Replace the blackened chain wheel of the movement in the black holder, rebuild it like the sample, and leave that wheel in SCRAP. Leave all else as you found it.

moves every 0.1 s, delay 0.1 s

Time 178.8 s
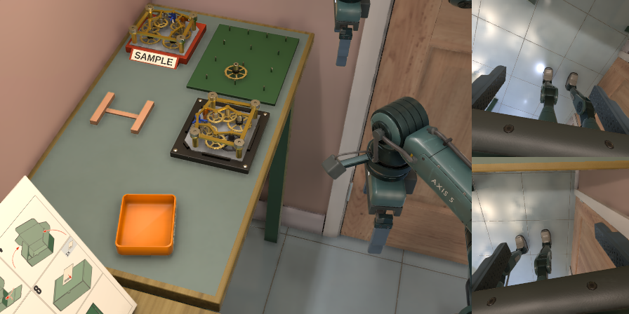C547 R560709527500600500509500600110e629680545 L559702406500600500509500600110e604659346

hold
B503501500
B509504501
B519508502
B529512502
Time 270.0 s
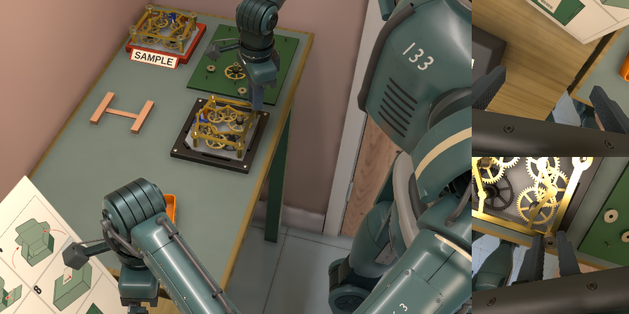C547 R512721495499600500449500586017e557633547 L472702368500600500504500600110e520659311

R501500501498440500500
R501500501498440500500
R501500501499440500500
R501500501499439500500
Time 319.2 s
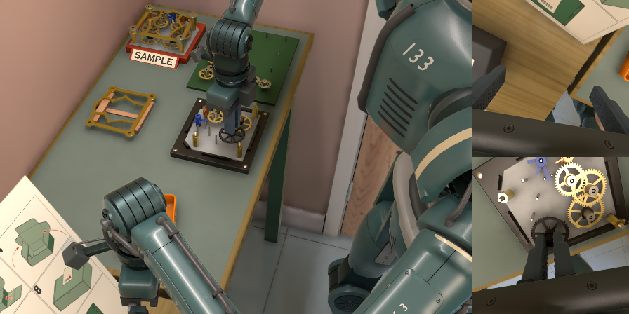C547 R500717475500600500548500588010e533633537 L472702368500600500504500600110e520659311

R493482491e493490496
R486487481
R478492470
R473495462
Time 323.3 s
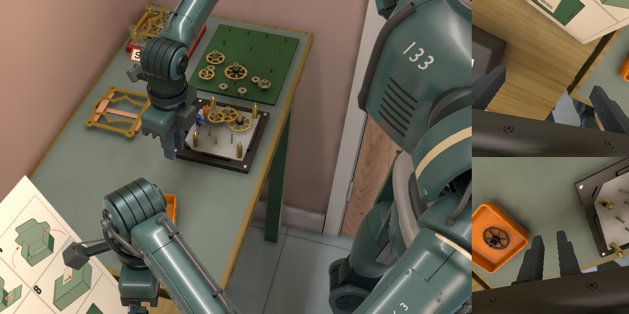C547 R475711457499600500548501588018e514632517 L472703368500600500504500600110e520659311

R517497549500500499500
R517498548
R517498549
R517499549
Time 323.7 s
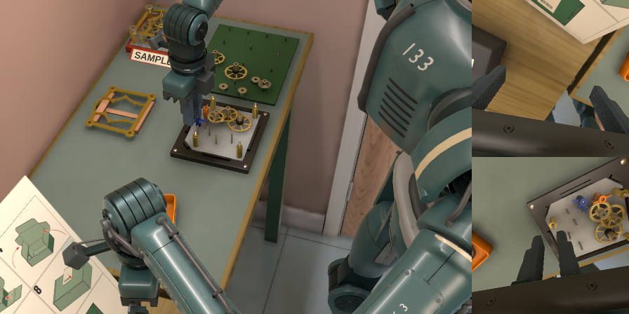C547 R483710478499600500548501588018e529630533 L472702368500600500504500600110e520659311

R517501549500500500500e537495527
R517502548
R516502547
R516503548
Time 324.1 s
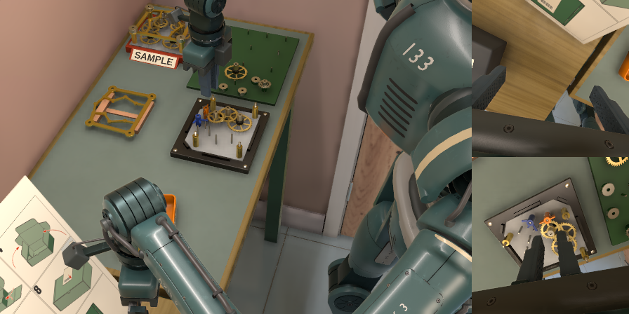C547 R490711499499600500548500588018e546629544 L472702368500600500504500600110e520659311

R516505548500500500500
R516507548
R516509548
R515512545
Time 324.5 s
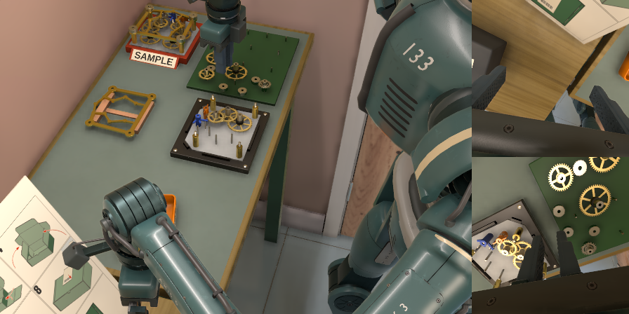C547 R498714521499600500548500588018e562630549 L472702368500600500504500600110e520659311

R513514541499500500500
R510516530
R506516518
R503511507
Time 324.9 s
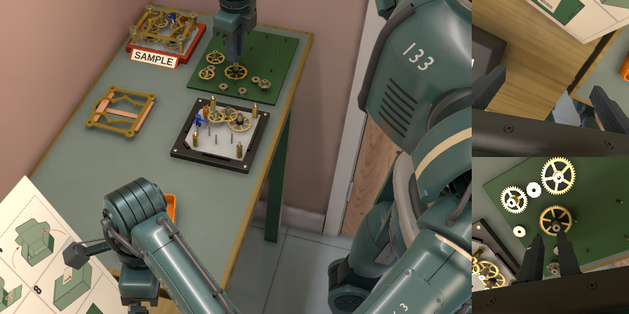C547 R503720534500600499548501588018e569631550 L472702368500600500504500600110e520659311

hold
hold
hold
R499507501
R499514502
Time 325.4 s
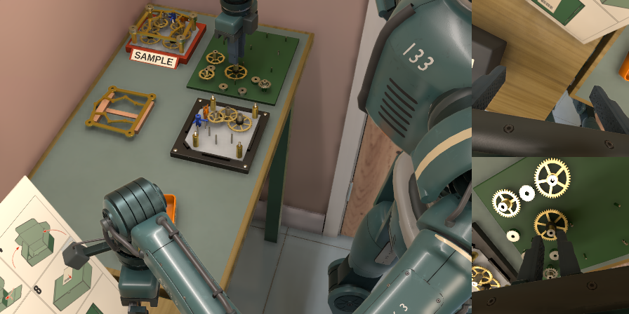C547 R503721535499600500548501588018e568631550 L472702368500600500504500600110e520659311

R500514502
R500509501
R500505500
R500503500
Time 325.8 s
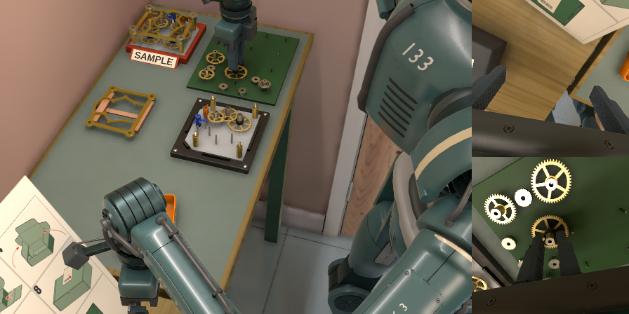C547 R503727535500600500547501588018e566632550 L472702368500600500504500600110e520659311

hold
hold
R500500500500501500482
hold
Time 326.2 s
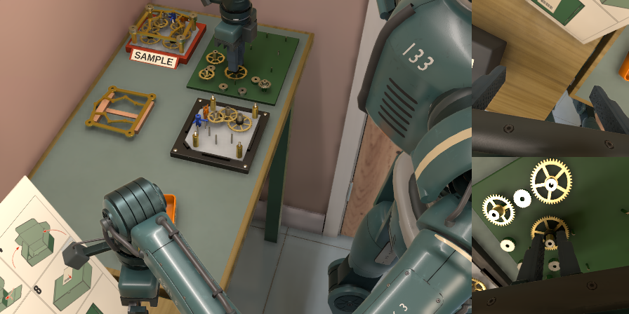C547 R503727535500600500548501588018e566632550 L472702368500600500504500600110e520659311

hold
hold
R500499500
R500493500
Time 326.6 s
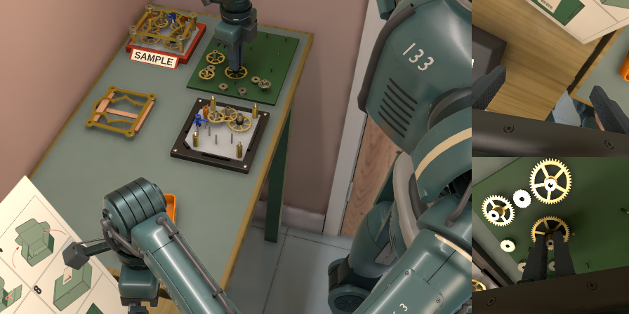C547 R503727535500600500548501588010e566632550 L472702368500600500504500600110e520659311

R500486499
R500479495500499500500
R500474488
R499473474
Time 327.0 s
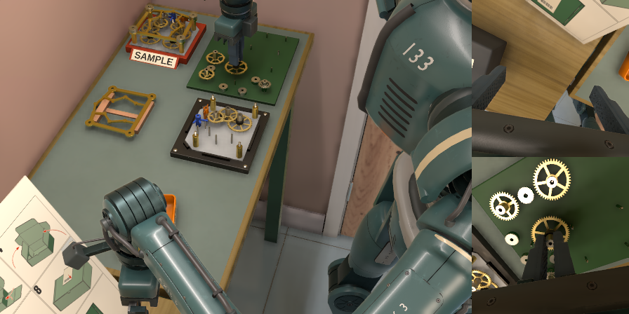C547 R503720534500600500548501588010e569631550 L472702368500600500504500600110e520659311

R499476461
R499481454501500500500e484496499
R499487451e476495496
R498493450
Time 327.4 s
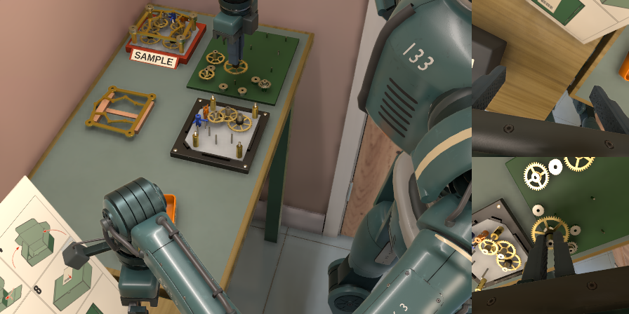C547 R502712519499600500548500588010e567630550 L472702368500600500504500600110e520659311

R499497449500500499500
R499499449
R499502449
R499505452
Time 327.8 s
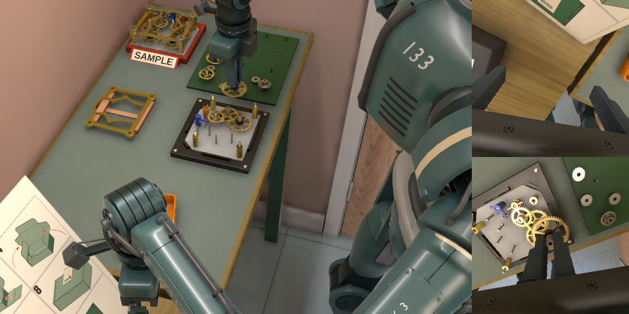C547 R501710494500600500548500588010e548630545 L472702368500600500504500600110e520659311

R498508456500500500500e462502481
R499511466
R499512479
R500510490
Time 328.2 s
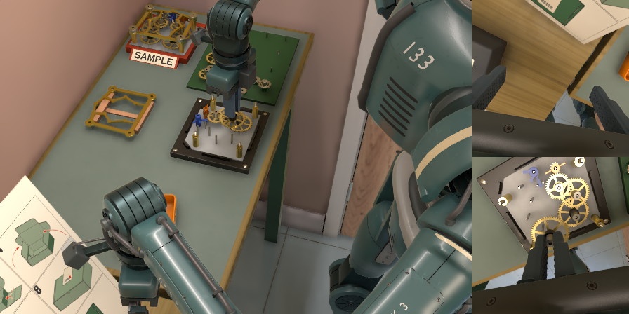C547 R500713478500600500548500588010e536631539 L472702368500600500504500600110e520659311

R500506497
R500503500
hold
hold
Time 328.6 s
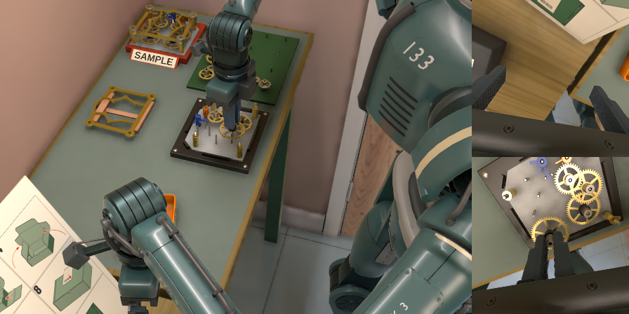C547 R500716475500600500548500588010e534633537 L472702368500600500504500600110e520659311

R500503500
R500506500
R500507500
R500507500
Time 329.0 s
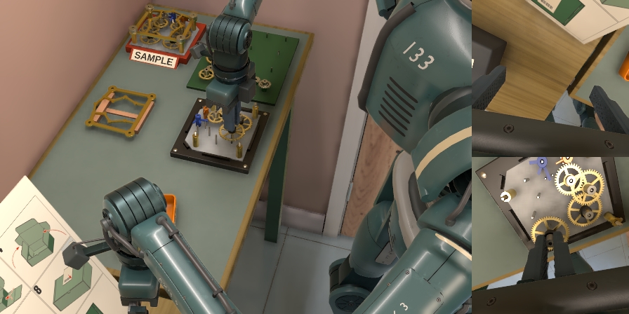C547 R500718475500600500548500588010e533634536 L472702368500600500504500600110e520659311

R500508500
R500507500
R500504500
hold
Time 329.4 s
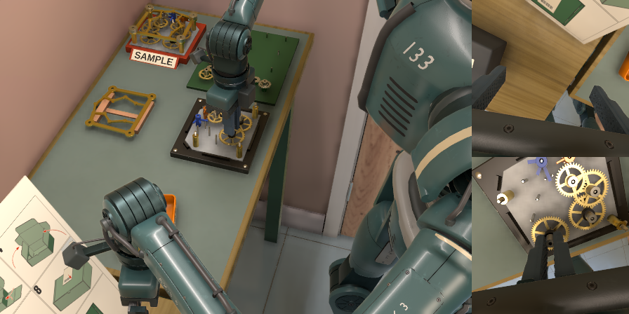C547 R500721475500600500548500588010e533635536 L472702368500600500504500600110e520659311

R500500500
hold
R500501500
R500503500
R500506500
R500508500
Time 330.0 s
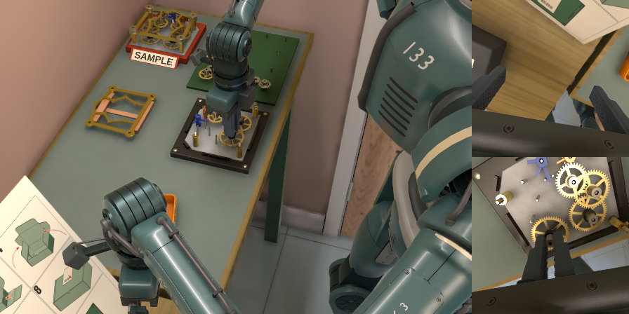C547 R500722475500600500548500588010e533636536 L472702368500600500504500600110e520659311

R500508500
R500505501
R500503501500500500510
R500502500500500500508
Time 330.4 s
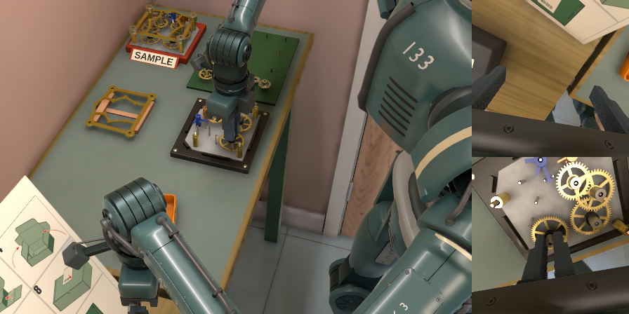C547 R500725475500600500548500588013e532637535 L472702368500600500504500600110e520659311

hold
hold
R500498500
R500491500
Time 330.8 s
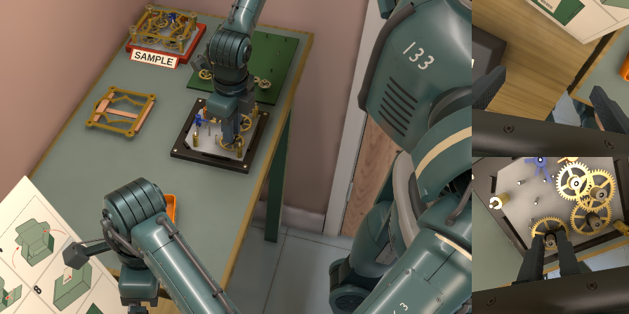C547 R500725475500600500548500588018e532637535 L472702368500600500504500600110e520659311

R500483502
R499481509
R497482519
R495486533e524489516
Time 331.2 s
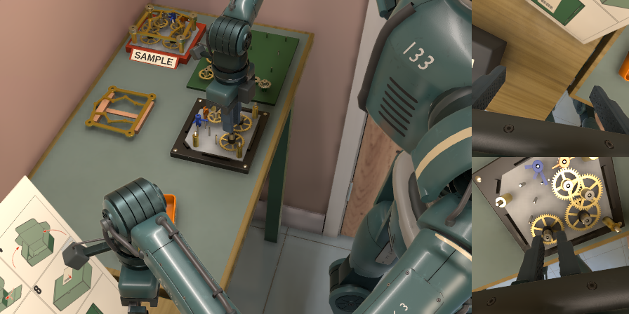C547 R499718479500600500548500588018e537633539 L472702368500600500504500600110e520659311

R493489543e530490518
R493492547e532493517
R493495548499500500500e530494514
R492497549
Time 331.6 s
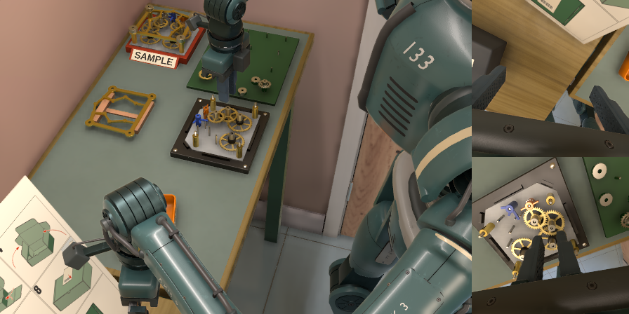C547 R497714500500600500548500588018e550630545 L472702368500600500504500600110e520659311

R492499549
R492500549
R493502549
R493503549
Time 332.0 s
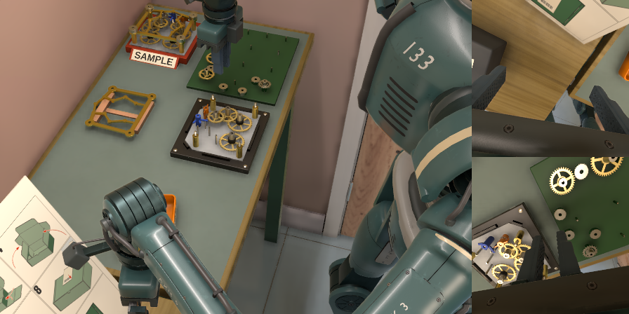C547 R494714521500600500548500588018e559630548 L472702368500600500504500600110e520659311

R492505548500500501500
R493509546
R494512542
R495514531
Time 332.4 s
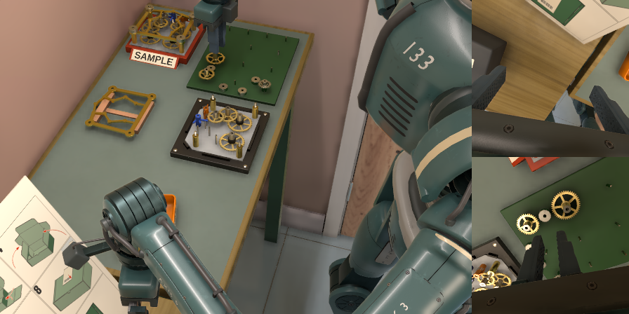C547 R492717541500600500548500588018e561631549 L472702368500600500504500600110e520659311

R497515518
R498510508
R499503502
hold
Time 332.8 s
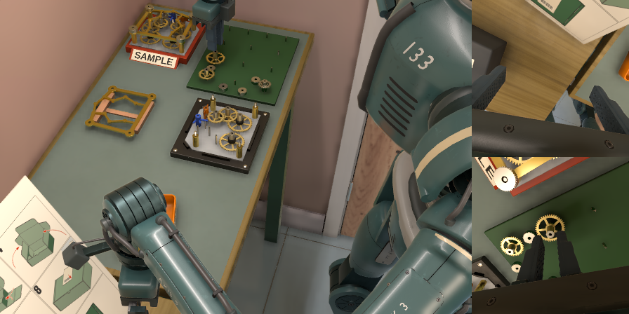C547 R491721547500600500548500588018e559632548 L472702368500600500504500600110e520659311

hold
hold
R500507500
R501514500
R501515500
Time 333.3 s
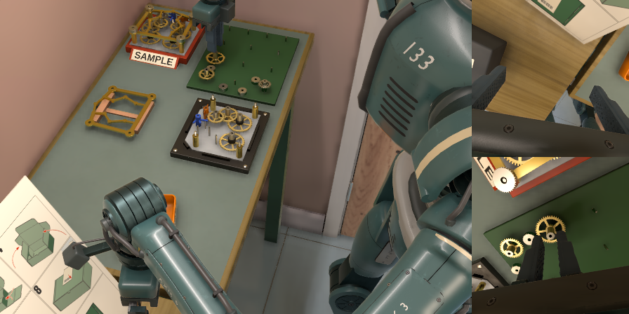C547 R491724546500600500548500588018e558632548 L472702368500600500504500600110e520659311

R500510500e495499499
R500506500
R499502500
hold
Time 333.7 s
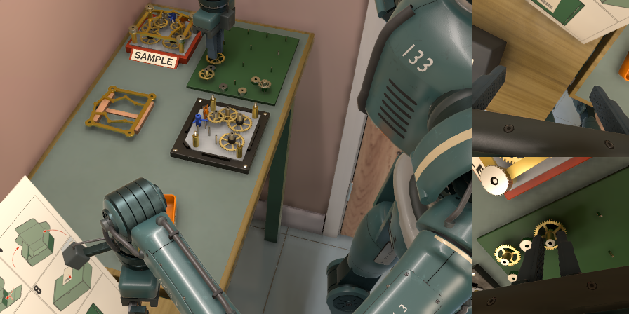C547 R491727546500600500547500588018e556633547 L472702368500600500504500600110e520659311

hold
R500500500500500500482
hold
hold
hold
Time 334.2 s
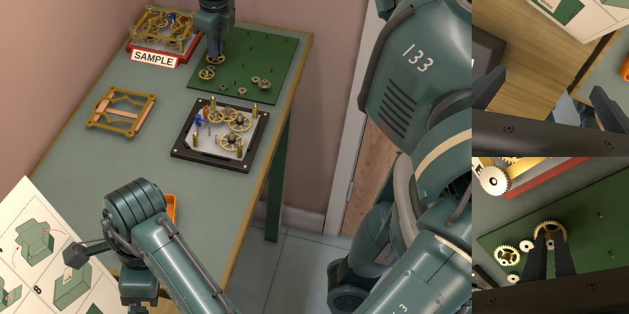C547 R491727547500600500548500588010e556633547 L472702368500600500504500600110e520659311

hold
R500497500
R500494500
R500489500
R500485499
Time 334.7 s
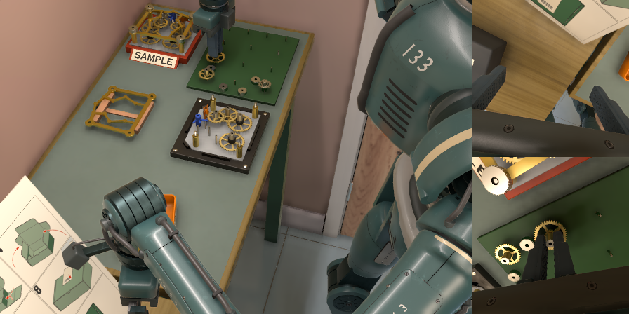C547 R491725547500600500548500588010e557632548 L472702368500600500504500600110e520659311

R500479494
R501475487
R501475473
R502478460
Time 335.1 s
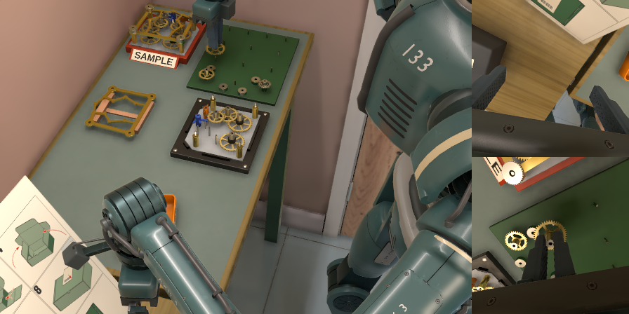C547 R491716542499600500548500588010e561630549 L472702368500600500504500600110e520659311

R501483452
R501488450500500499500
R502493449e482497495
R503497449e479496494
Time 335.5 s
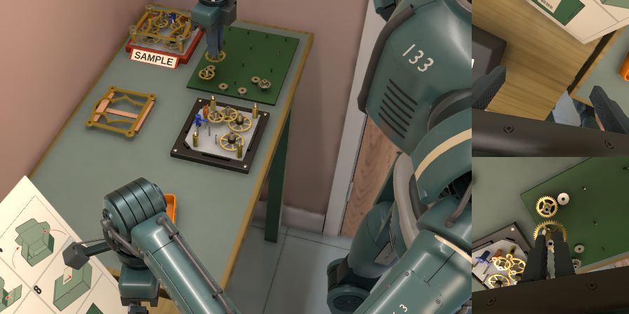C547 R491709522500600500548500588010e557629548 L472702368500600500504500600110e520659311

R503499449500500500500
R502500449
R502502449
R502504450
